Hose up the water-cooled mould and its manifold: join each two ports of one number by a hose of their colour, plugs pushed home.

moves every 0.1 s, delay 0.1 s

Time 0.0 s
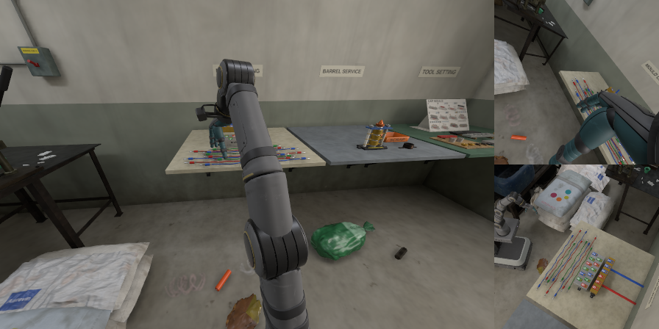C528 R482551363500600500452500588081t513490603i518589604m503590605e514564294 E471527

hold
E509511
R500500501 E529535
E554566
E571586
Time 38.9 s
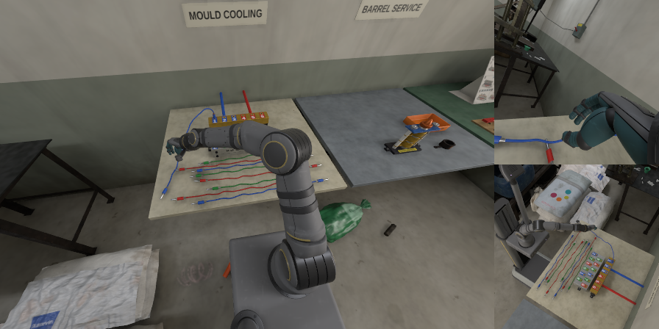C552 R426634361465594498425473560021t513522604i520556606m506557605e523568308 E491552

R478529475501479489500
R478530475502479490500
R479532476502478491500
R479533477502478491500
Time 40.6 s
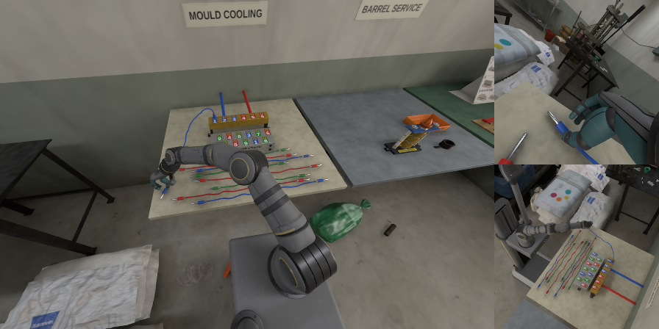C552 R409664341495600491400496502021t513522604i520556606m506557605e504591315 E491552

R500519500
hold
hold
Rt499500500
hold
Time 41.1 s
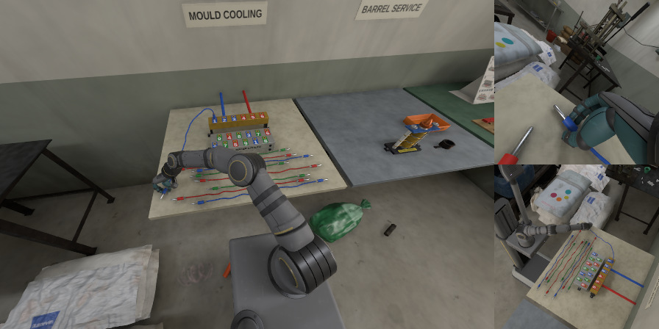C552 R409669341495599491400496502021t513523604i520556606m506556605e503595316 E491552

hold
R500503500t499504501i500494500m500495500
R500501500
R500500501i500494500m500495500
R499501501500500500500t500507500i500494500m500495500
R499502501t500508499i500494500m500495500
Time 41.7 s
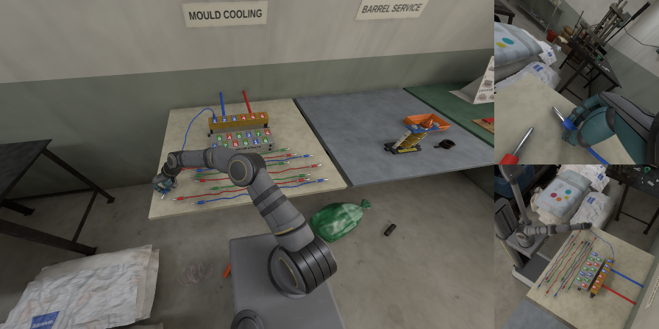C552 R409668341496599491400496502015t513524605i520551606m506552605e503595316 E491552

R500503501t500503499i500498499m500495500
R500505501t500505499i500497499m500499500
R500507501t500509497i499495498m500498498
R500508501t501513497i499493498m499497498
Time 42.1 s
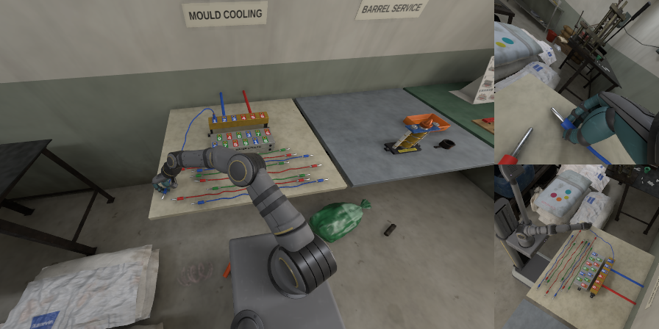C552 R409668341496600491400496502011t513525605i520549606m506548606e503595316 E491552

R500510501t501516495i498492497m499495497
hold
hold
hold
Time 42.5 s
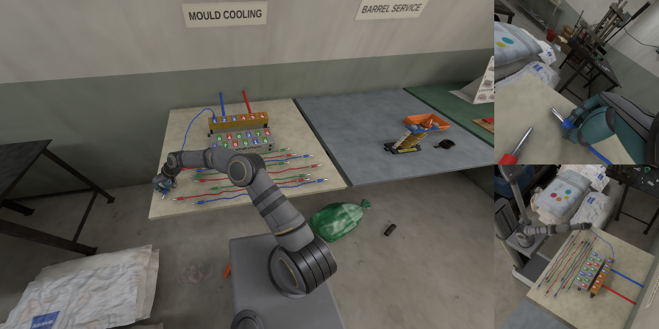C552 R409668341496600491400496502009t513526605i520548606m505548605e502595316 E491552

R499511500t500513497i499493498m500496499
R499513500t500512497i499494498m500497499
Rt500511497
Rt500510498i499495499m500498499
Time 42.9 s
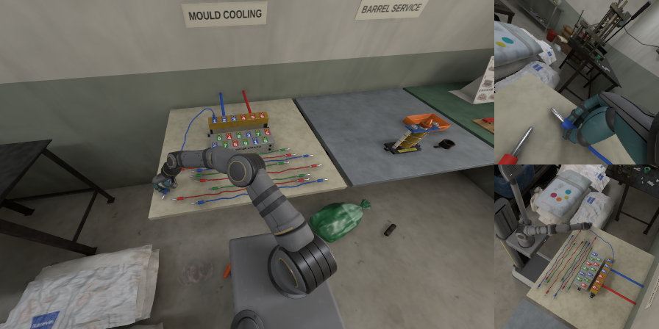C552 R409668341496600491400496502010t513526605i520548606m505548605e502595316 E491552

hold
R500513500
Rt500509498m500498499
Ri499496498
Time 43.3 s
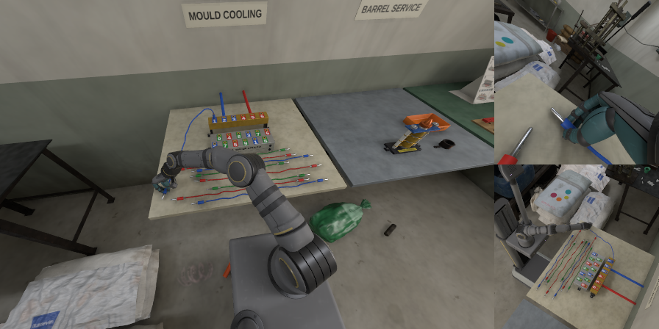C552 R409668341496600491400496502010t513526605i520548606m505548605e502595316 E491552

hold
Rt500511497i499495498
R500510500t501518494i498491497m499494497
R500508500t502526490i497487495m499490495
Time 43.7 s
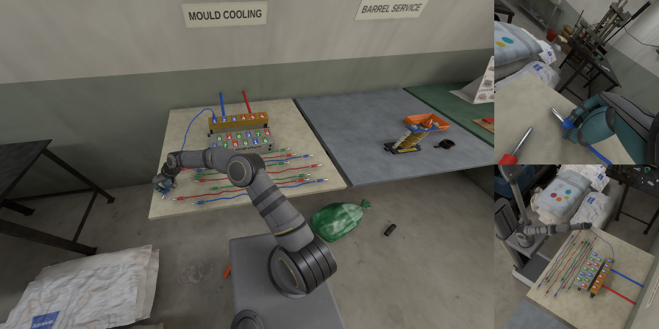C552 R409668341496600491400496502010t513526605i520549606m505548605e502595316 E491552

Rt502528488i497486494m499489494
R499506501
R499500503m500490495
R500491505
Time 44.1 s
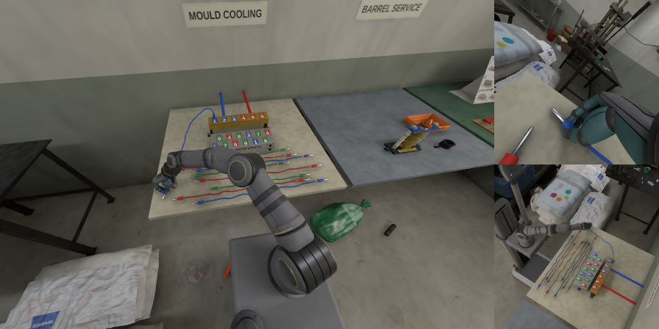C552 R409668341496600491400496502008t513527605i520548606m505547604e502595316 E491552

R501475508
R501463510
R501469508
R500483505
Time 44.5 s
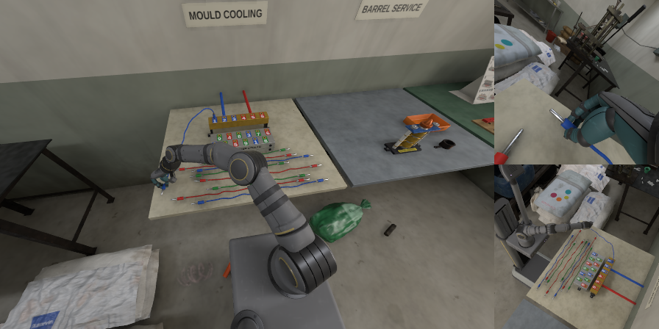C552 R410660343496600491400496502008t512527605i520548605m507548605e503592315 E491552

Rt505527489m498489494
hold
hold
hold
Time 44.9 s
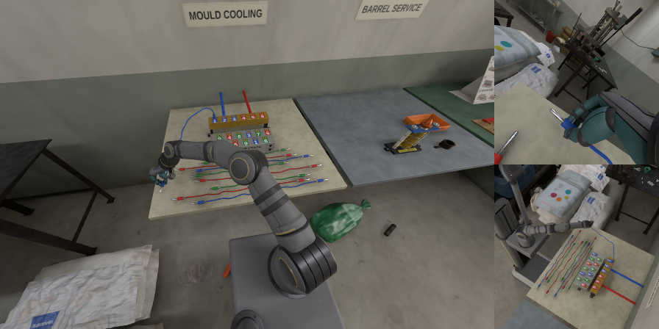C552 R410657344496600491400496502008t513527605i520548606m506548605e504591315 E491552

hold
R510496500505496499500
R520492500511491499500
R529487499516488498500
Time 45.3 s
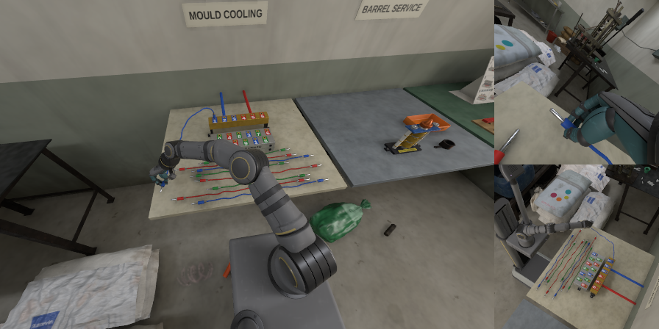C552 R411657344496600494400496499008t513527605i520548606m506548605e504590315 E491552

R533487500518487498500
R535486499519486497500
R536485499520486497500
R538485499520487498500
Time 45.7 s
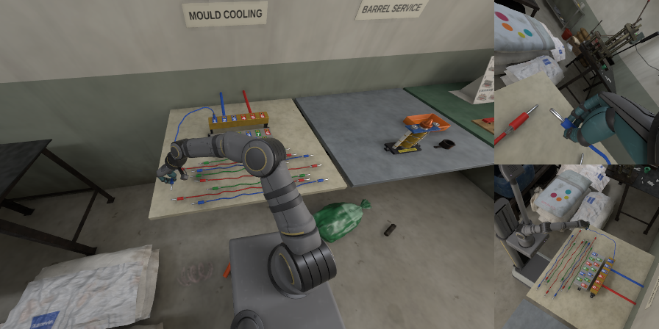C552 R422652344498599515401500483008t513527605i520548606m506548605e513579313 E491552

R539485499520487499500
R541484500520488500500
R543483501520488501500
R545483501521490502500
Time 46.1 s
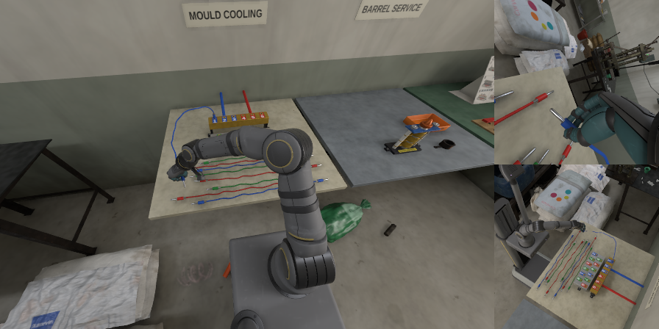C552 R436646344494592538405507469008t513527605i520548606m506548605e524568308 E491552

R548483502521491503500
R551482504521493504500
R555481507521495505500t506527489m498488494
R558481512521499507500
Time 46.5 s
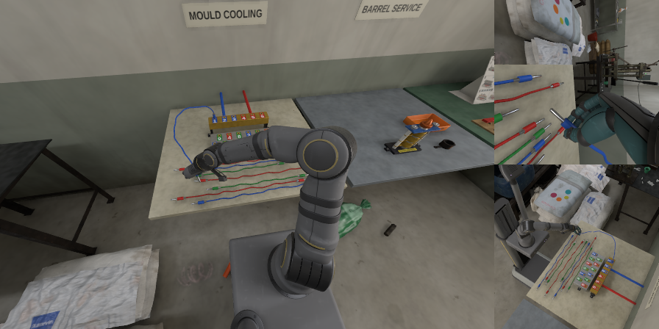C552 R452639345485579559408512462008t513527605i520548606m506548605e540559299 E491552

R560480516521502509500
R559480521521506510500
R557481526520509509500t504527488m501490495
R553483529518513509500
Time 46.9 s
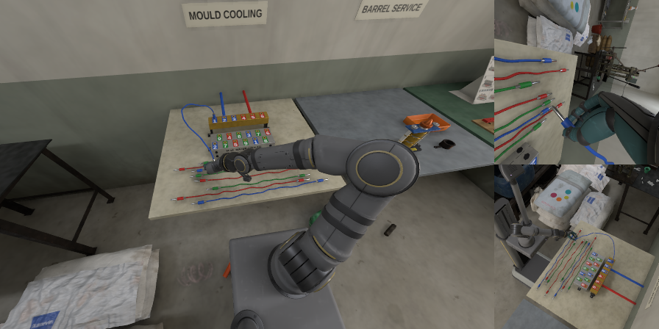C552 R472632351480560578406511467008t515527605i520549606m503547604e559558289 E491552

R549485532516515508500
R545487533515517508500e509498484
R542488535515518506500t502527488e499495490
R539489535515519505500e490493496
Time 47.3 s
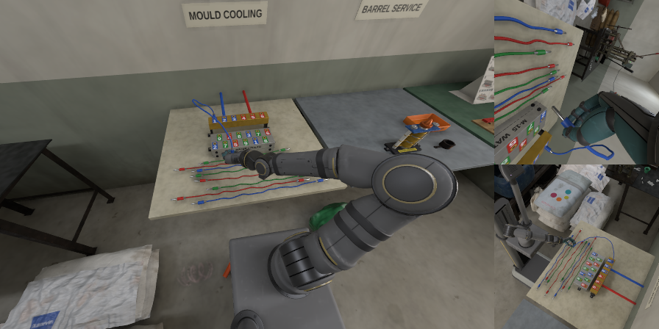C552 R489626362490542590401506486008t515527605i520549606m505547605e568559281 E491552

R537490536515519503500
R534491536515519502500
R533493537515519501500
R533498542514518501500e493507526
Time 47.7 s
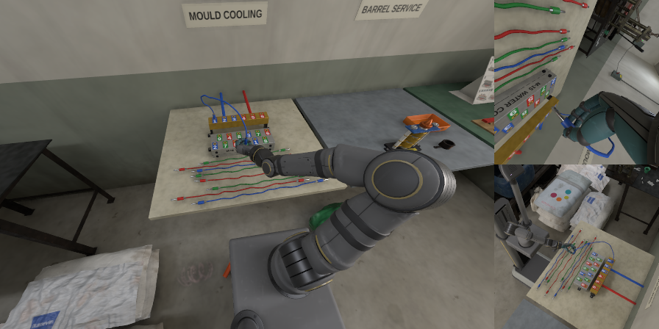C552 R503623374509525596400503509008t514527605i520549606m505547605e564557281 E491552

R532507548512516501500e507520539
R527521553508511500500e517534549
R519534554e518543552
R507542554e513549552
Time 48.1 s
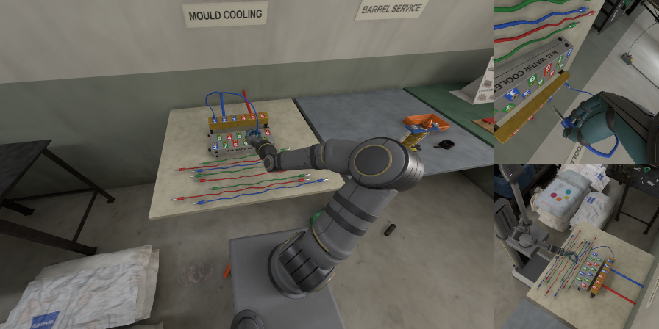C552 R514625390525512596403499526008t514527605i520549606m505547605e564562293 E491552

R497544552e505551549
R491539545e498545541
R491532535e495536531
R493520522e495522518
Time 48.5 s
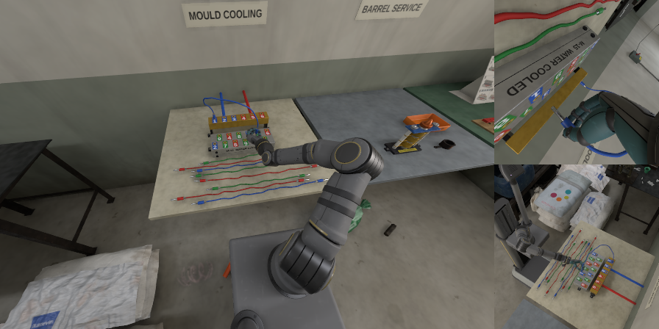C552 R514638407527511596404500527008t514527605i520549606m505547605e567579309 E491552

R495511511e497512509
hold
Rt501527488
hold
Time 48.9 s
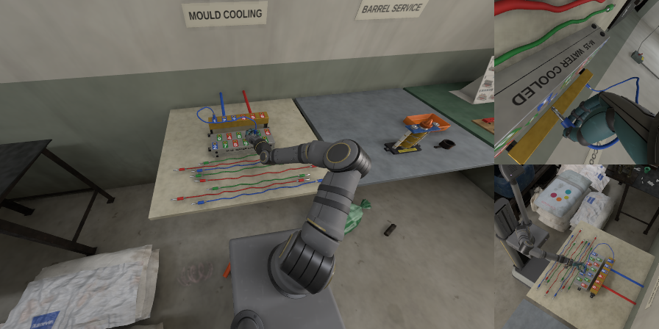C552 R513642411526512596404500526008t514527605i520549606m505547605e566584314 E491552

hold
hold
R500502501500500497500
R500504501500500494500
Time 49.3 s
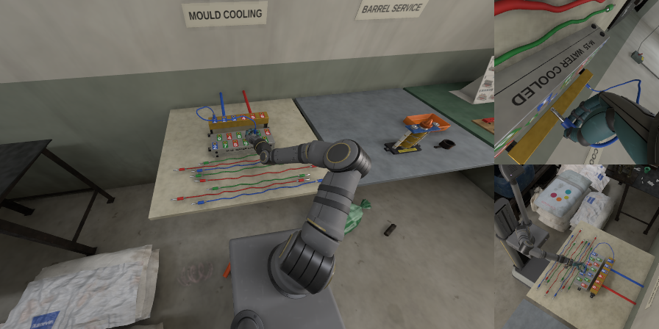C552 R513642411526512596404500526008t513528605i520548606m505548605e566584314 E491552

R500506500499500491500
R500506500499500491500
R499506500t503526489m499488494
R500506501
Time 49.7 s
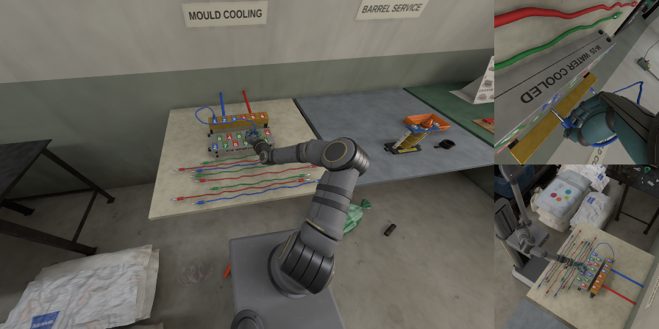C552 R513644411527510596404509526008t513528605i520548606m505548605e564583314 E491552

R499505501
R499505501
R499506500
R499506500
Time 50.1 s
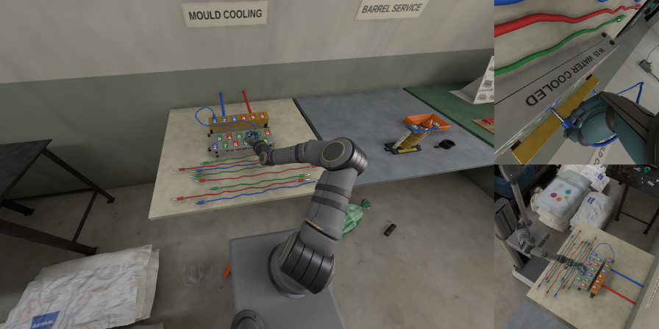C552 R513645411527509596404510526008t513528605i520548606m505548605e563583315 E491552

R500506500
R500505501
hold
Rt506526489i498487495m499488493
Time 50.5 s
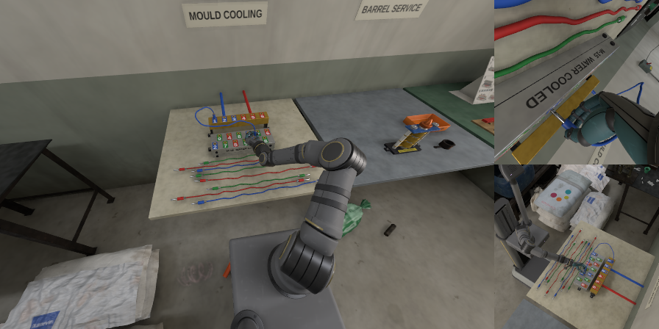C552 R513646411527509596404510526008t511528605i520548606m505548605e563584316 E491552

hold
hold
R501502501
R501499501
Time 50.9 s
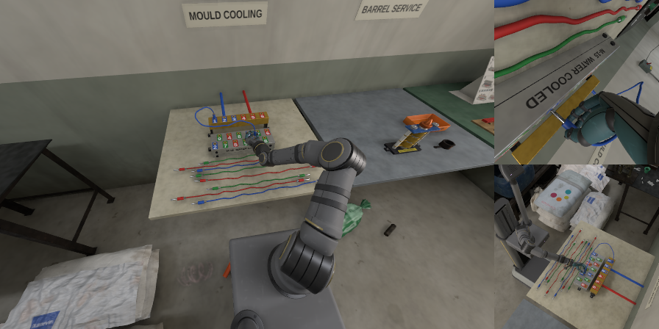C552 R513646411527509596404510526008t511528605i521548606m503548605e563584316 E491552

R501495501
R500493500
R500493500
R500495501500499500500
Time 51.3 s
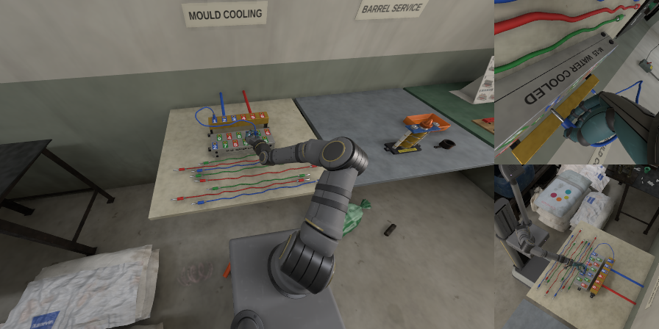C552 R513644411527510596404510526008t513528605i521548606m503548604e563583315 E491552

Ri496486494
hold
R499500501
hold
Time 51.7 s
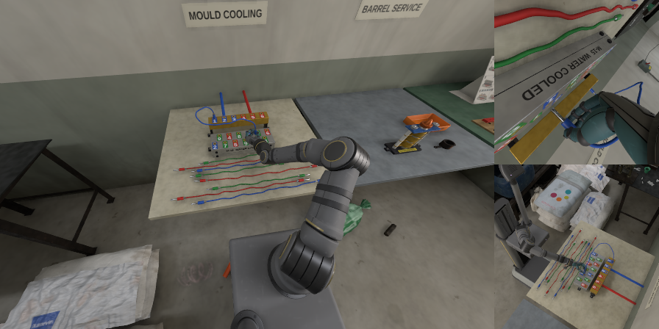C552 R513643411526509596404510525008t513528605i520549606m503548604e563582314 E491552

hold
hold
hold
R500502501500500503500
R500503502500500506500e509510502
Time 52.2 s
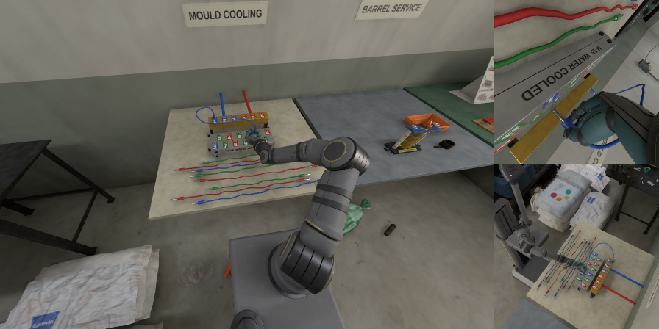C552 R513643411526509596404510525008t513528605i520549606m503547604e563582314 E491552

R500504502500500506500
R500504502
R499505501
R499506500
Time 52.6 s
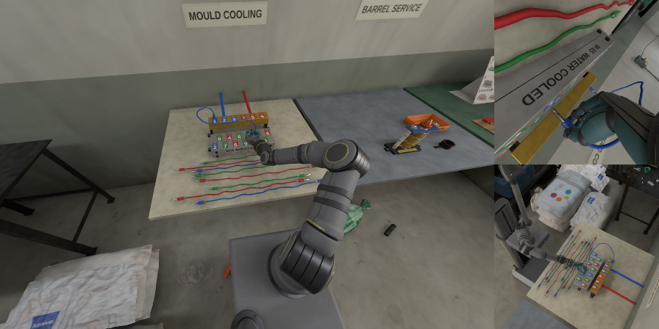C552 R513644411526511596403505526008t513528605i520549606m503547604e566585315 E491552

R499507500
R499506500
R499505501
hold
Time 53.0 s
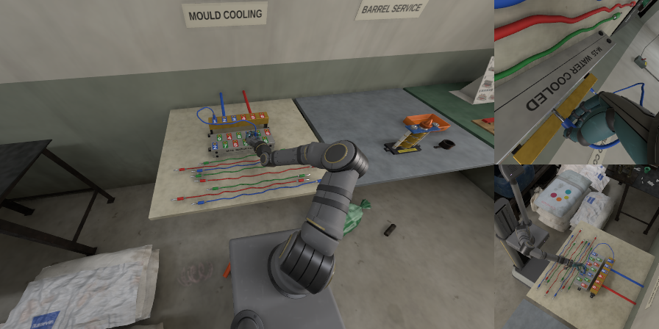C552 R513646411526511596403504525008t513528605i519549606m503547604e566586315 E491552

Rt503527489i498485494m501489495
hold
hold
R500504501t504536480i495480490m501485491
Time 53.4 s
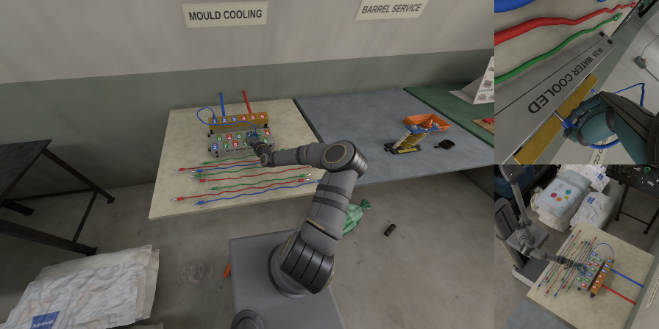C552 R513647411526511596403504525008t513527605i521548606m503547604e566587316 E491552

R500509500500501500500t505541475i493477488m500482489
R500512500i494476488
R500513500t506541475
R501512501
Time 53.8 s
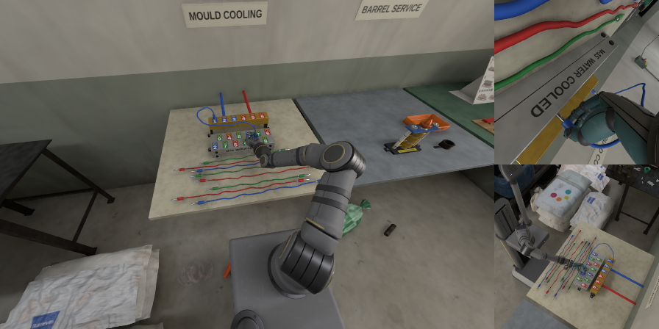C552 R513648411526510596404504526007t512528605i520548606m505547604e566588317 E491552

hold
Ri496478489
hold
hold
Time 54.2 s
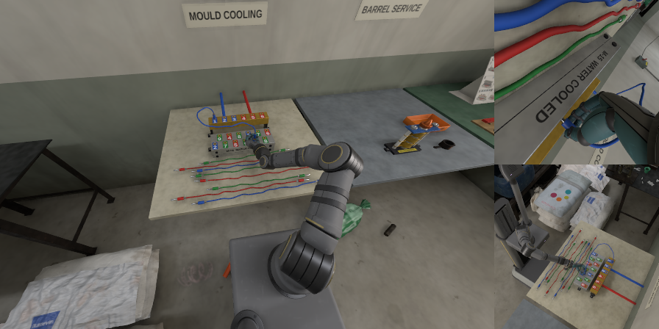C552 R513650411526510596404504526007t512528605i519548606m505548604e565589317 E491552

Rt506540476i496478489m498483490
R501502500t502521492i498489496m499491496
R501499500t500499500i500501500m500499500
R501495500499501500500m500501500
R501492501500501501500t500498500i500501500m500501500
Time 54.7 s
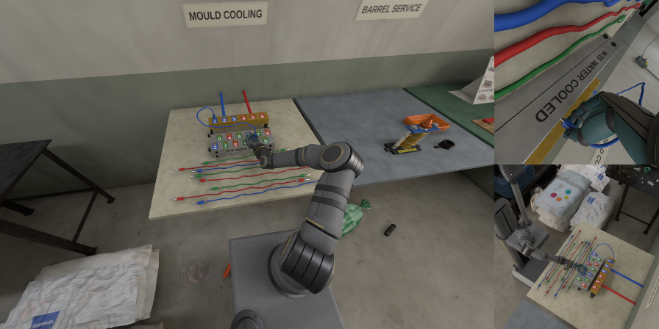C552 R513650411526510596404504526010t512527605i520550606m505549605e565589317 E491552

R501489502500501502500i500501499m500501499
R501488503501500502500t500497499i499502499m500502499
R501488502500500503500t500496500i500505499m500505500
R501489502t500498499i500504499m500504500e504498496
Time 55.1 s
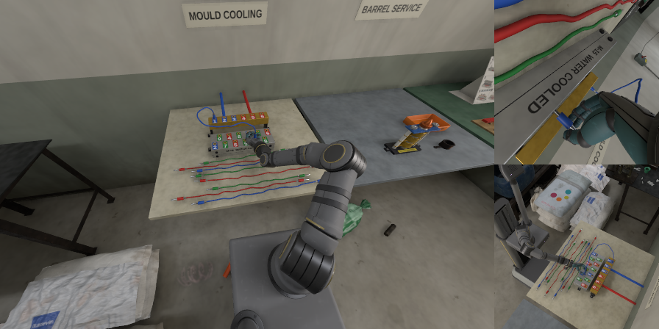C552 R513646411527511596404502527014t512525605i519552606m506551604e565587316 E491552

Ri501502500
R499496501501500501500t500501500
R499499501i500499500
Rm500500501
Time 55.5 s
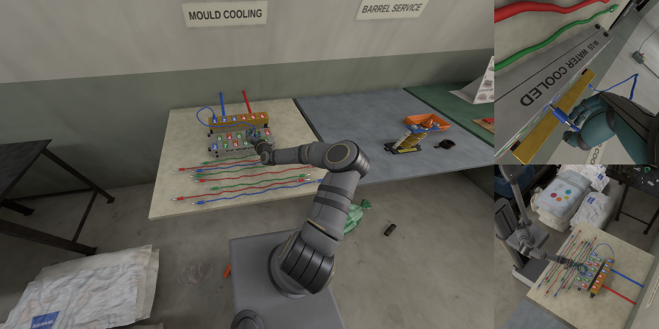C552 R514643412527511596404500527019t512524604i520555606m506554605e567586315 E491552

Ri500499500
Rt500503500i500497500m500498500
Rt500505500i500495500m500495500
Rt500505500i500495500m500495500
Rt500505500i500495500m500495500
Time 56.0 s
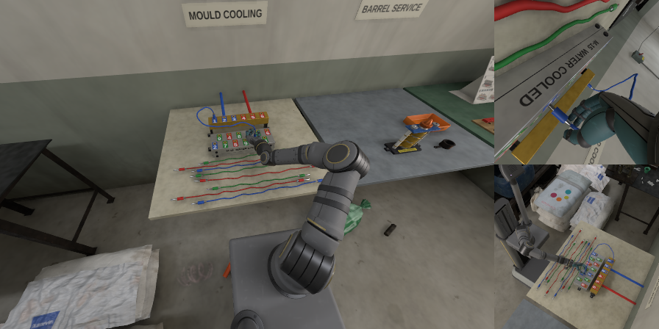C552 R514643412527511596404499527012t512527605i520552605m506552605e567586315 E491552

Rt500505500i500495500m500495500
Rt500505500i500494500m500495500
Rt500505500i500499500m500495500
Rt500506499m500494499
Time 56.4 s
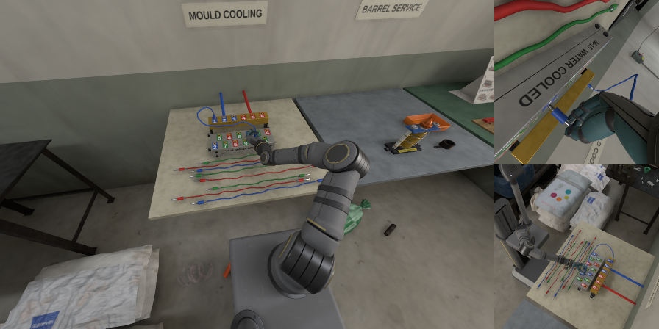C552 R514643412527510596404499527004t512531605i520548606m506547606e567586315 E491552

Rt500507499m500493499
Rt500505499i499496499m499497499
Rt502518493i498489496m498491495
Rt503529486i497484494m498485491
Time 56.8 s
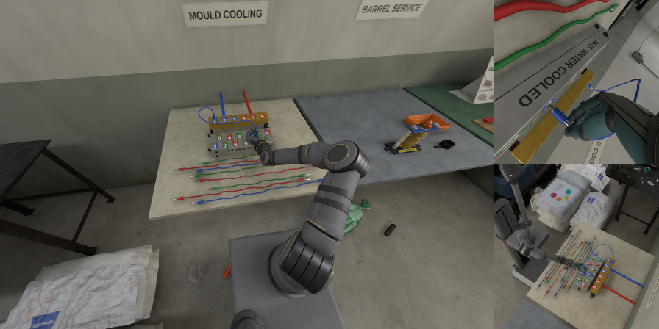C552 R514643412527510596404500527003t513531606i520548606m506546607e567586315 E491552

hold
Ri496485494
Rt505532484i494484493m500483490
R501503501t506535481i494483492m500482489
R501505501t507538477i493481490m500480487
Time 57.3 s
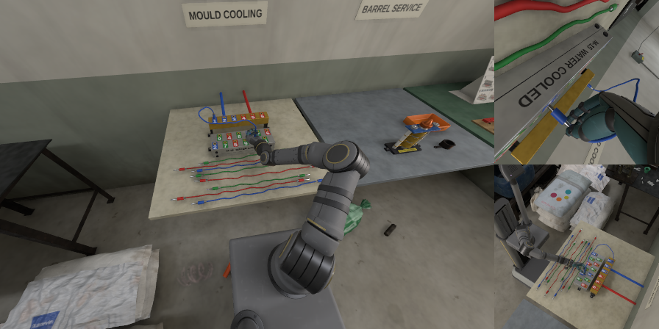C552 R513643412527511596404499527001t511532605i522546606m504546606e567586315 E491552

R501512501t507540475i493480490m498479487
R500517501i494479489m498479487
R500523501
R500527501
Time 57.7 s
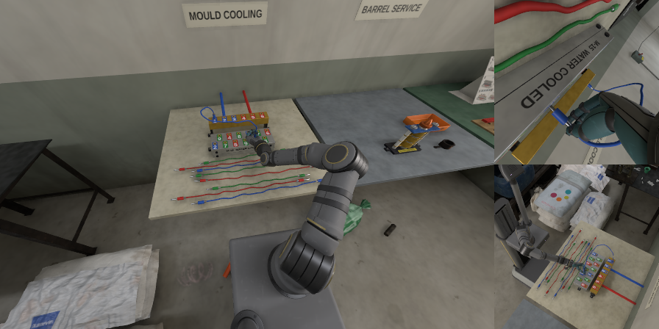C552 R514644412527509596404499527000t511533605i520546606m505545606e567588316 E491552

R500524501
hold
R501516501
hold
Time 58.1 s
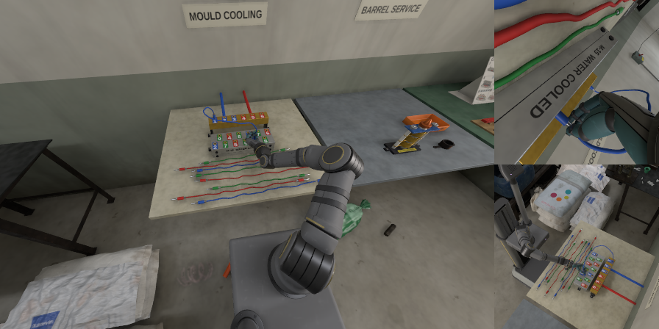C552 R513648413527508596404499527000t511533605i520547606m505545606e566590318 E491552

R501515501496500499500
hold
hold
hold
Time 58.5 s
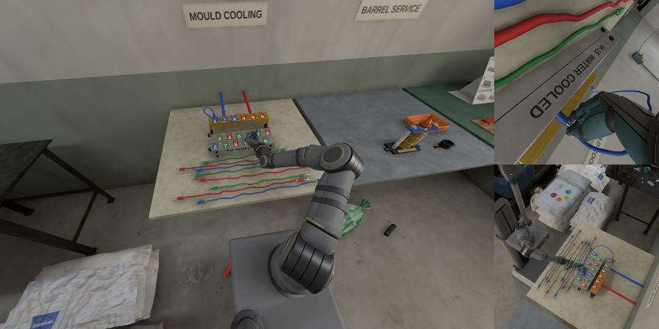C552 R513647413527508596404499527000t511533605i520547606m505545606e566590318 E491552

R501511501
R501506501
R501501501
R501498501
R501497501
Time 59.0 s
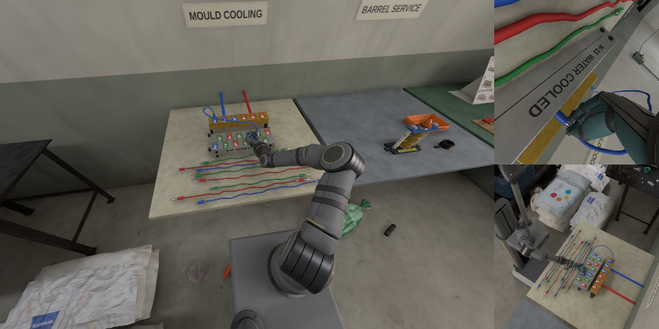C552 R513647412527510596404500527000t511533605i520546606m505545606e566589317 E491552

R501497501
hold
hold
hold
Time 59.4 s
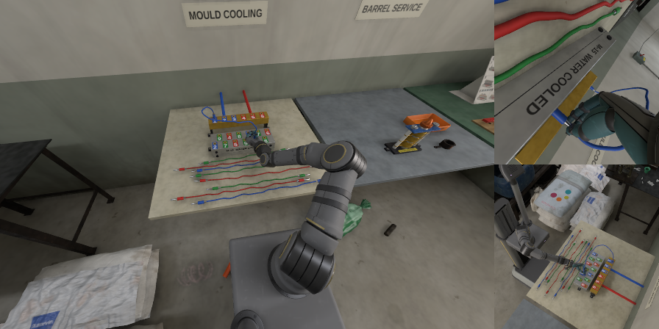C552 R513646412527511596404500527000t512533605i521546606m505545606e566587316 E491552

hold
Rt506536478i494481490m498481488
R500500501t504521489i497491495m499491493
Rt501499498i500504499m500505498
R500500499t501489500i499510500m500510499
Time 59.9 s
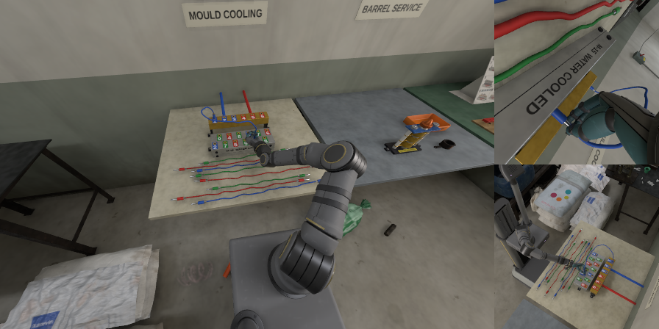C552 R513646412527511596404500527000t512533605i522546606m505546606e566587316 E491552

R500494487t501487500i499509500m500511500e506492493
R502486473t500488501i499508500e508480484
R512474463498501500500t500495500i499503500m500503500e510464470
R523468462494503499500t500499500e507452458
